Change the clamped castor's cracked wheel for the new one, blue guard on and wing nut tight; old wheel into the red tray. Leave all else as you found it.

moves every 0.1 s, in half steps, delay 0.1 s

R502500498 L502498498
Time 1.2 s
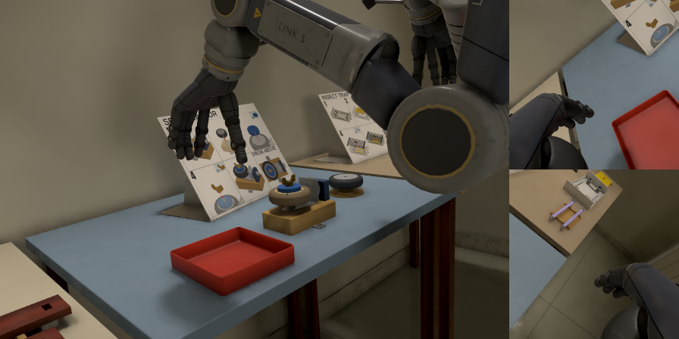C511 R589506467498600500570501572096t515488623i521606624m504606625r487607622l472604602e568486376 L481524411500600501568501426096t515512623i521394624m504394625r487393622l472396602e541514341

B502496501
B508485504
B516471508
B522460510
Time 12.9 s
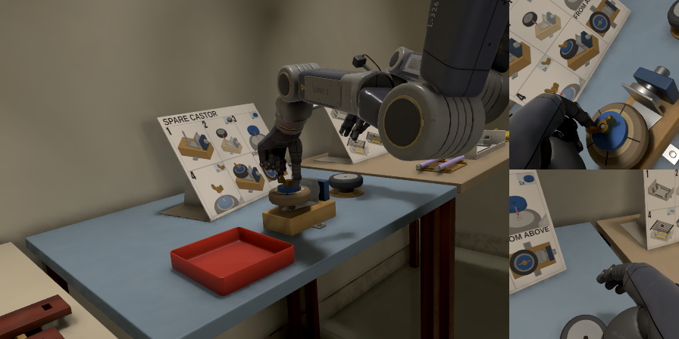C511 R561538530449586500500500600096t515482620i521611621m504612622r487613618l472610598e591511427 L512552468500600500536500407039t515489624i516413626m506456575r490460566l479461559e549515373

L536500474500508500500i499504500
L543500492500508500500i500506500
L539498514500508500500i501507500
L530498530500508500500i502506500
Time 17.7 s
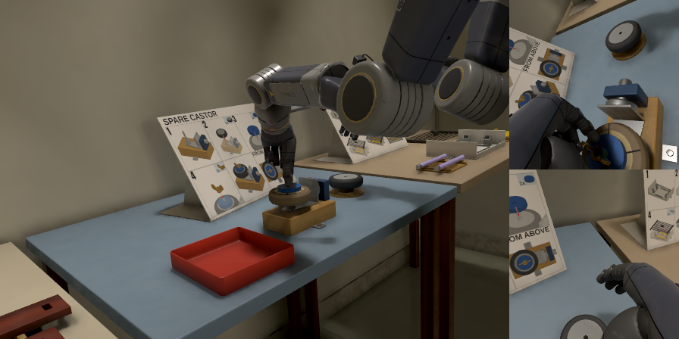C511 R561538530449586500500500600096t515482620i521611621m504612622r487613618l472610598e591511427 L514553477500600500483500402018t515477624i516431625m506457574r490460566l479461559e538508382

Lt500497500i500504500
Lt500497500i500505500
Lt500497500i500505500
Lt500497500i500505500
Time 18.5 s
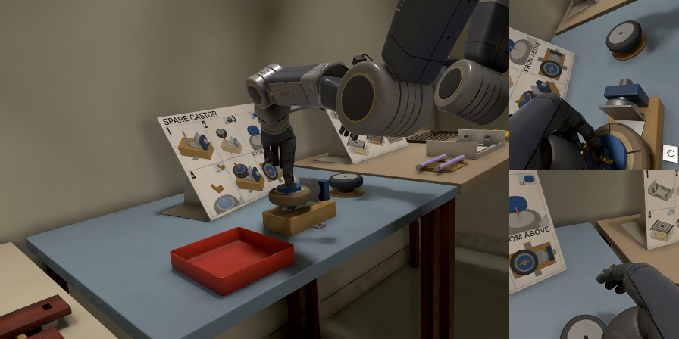C511 R561538530449586500500500600096t515482620i521611621m504612622r487613618l472610598e591511427 L513553477500600500483500402007t515470624i516439626m506457574r490460567l479461560e538508382

Lt500496499i501509498m500500497r500500497l501500497
hold
Lt501495499i501508498m500500497r500500497l501500497
L500498496500492500500t501493498i501509497m500500497r500500497l500500497
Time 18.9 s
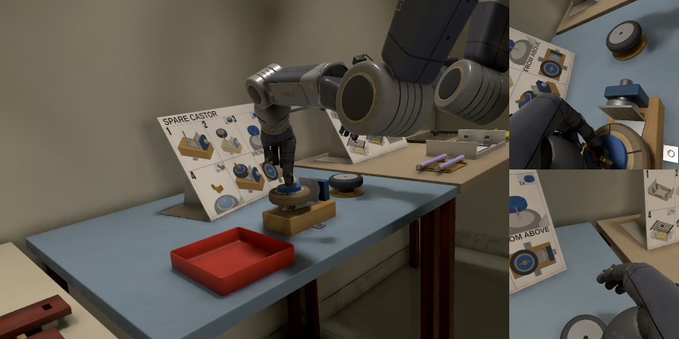C511 R561538530449586500500500600096t515482620i521611621m504612622r487613618l472610598e591511427 L513553477500600500483500402006t515470624i516441626m506456572r490460564l479461557e538508382

L500498496500460500500t501491498i501510497m500500497r500500497
L502498496500424500500t501490497i502512496m500500497r500500497l500499498
L504498498502404500500t501489497i502514495m500500497r500500497l501499498e570524496
L502496498502398500500t502488496i503515494m500500497l501499498e585514519
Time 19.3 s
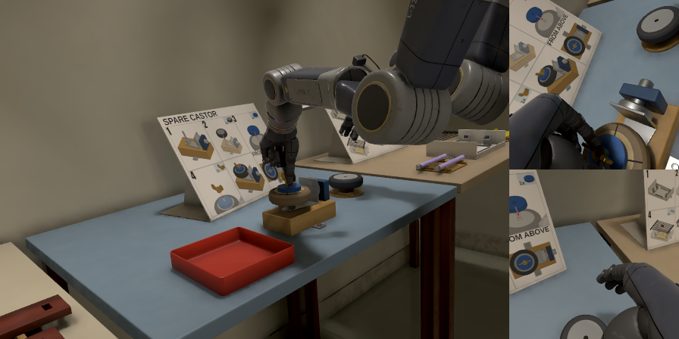C511 R561538530449586500500500600096t515482620i521611621m504612622r487613618l472610598e591511427 L513552477500600500521500402005t515469624i516441626m506456568r490460560l479460554e543510380

L502498496500400500500m500500497r500499498l500499498
L504498496498402502500m500500497r500499498
L502498498498400502500
L502496498500402502500i502515495m500499498r499499499l500499499
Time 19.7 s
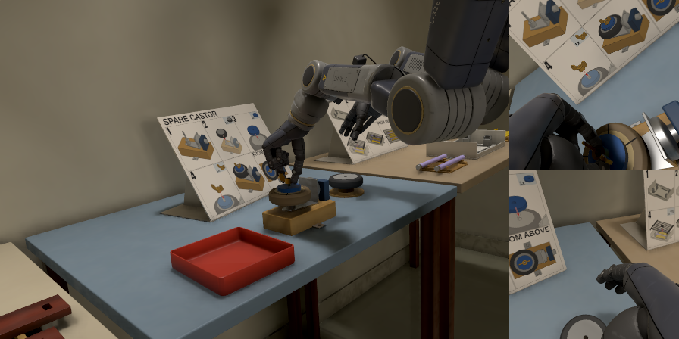C511 R561538530449586500500500600096t515482620i521611621m504612622r487613618l472610598e591511427 L513552477500600500582499443005t515468623i517441625m506456565r491460558l479459552e556511385

L504492498500432502500
hold
L502494498500494500500m500500499r500499499
hold
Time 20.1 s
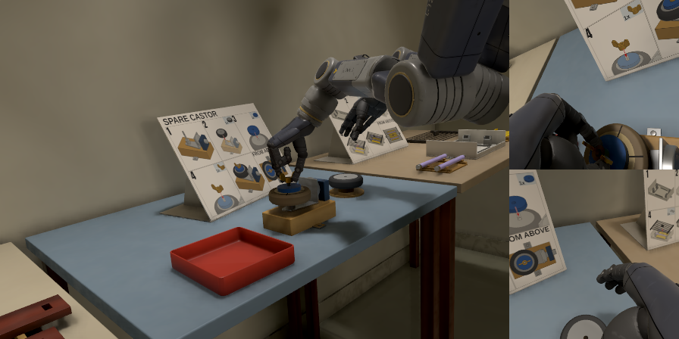C511 R561538530449586500500500600096t515482620i521611621m504612622r487613618l472610598e591511427 L513552477500600500598500479005t515468623i517441626m506455563r490459557l478458551e558507394

hold
hold
L502472498t502489497i502514495r500499499
L499448490500502500500t502491498i501512496
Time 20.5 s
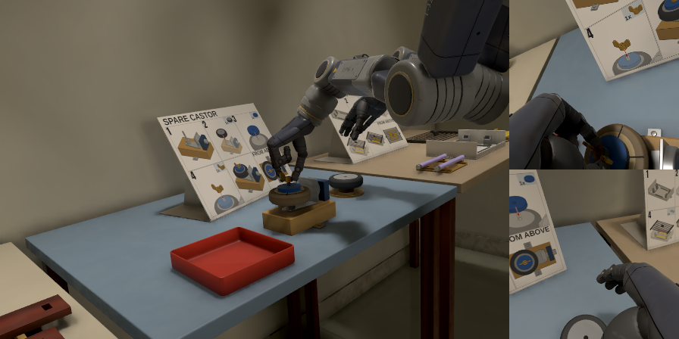C511 R561538530449586500500500600096t515482620i521611621m504612622r487613618l472610598e591511427 L513551477500600500598500480005t515468623i517441626m506455563r490458556l478458551e558507394

L482450459500506506500t502492498i501511496
R496498494500498502500 L462466424499512510500t501494499i500508498
R480500473500490500500 L453482405499514512500t501495499i501506498m500500501r500500501
R461500450502482500500 L450494401497514514500t500494499l500500501
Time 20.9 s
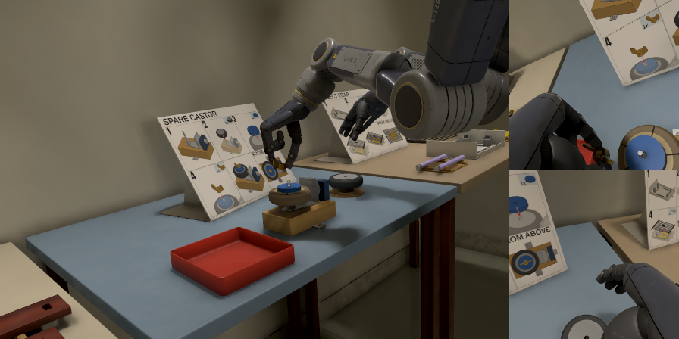C511 R560538529448586499499501600096t515482620i521611621m504612622r487613618l472610598e591511427 L508541467495600500596505474006t516470624i516442626m506455563r490457556l478458551e557510388

R448500435502474500500 L450500401497516514500t500493498i501507497
R440502428500470500500 L452500403499516512500i501507498
R438504428500468500500 L453500405499514512500
R438504428500468500500 L451500405497514514500
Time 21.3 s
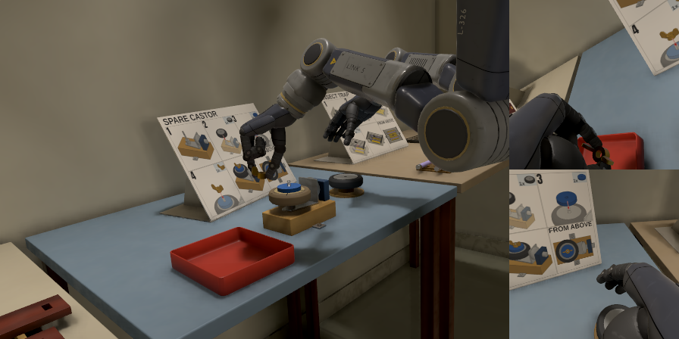C511 R548539515450586489479500598096t515482620i521611621m504612622r487613618l472610598e593510420 L497541445485599500592514462006t516470624i516441625m506455563r490457557l478458552e560517369

R438502426500470500500 L452500403497514514500
R438502426498470500500 L452500403499514514500
R438504426498468500500 L452500403499514514500
R440506430500468502500 L453500405499514514500
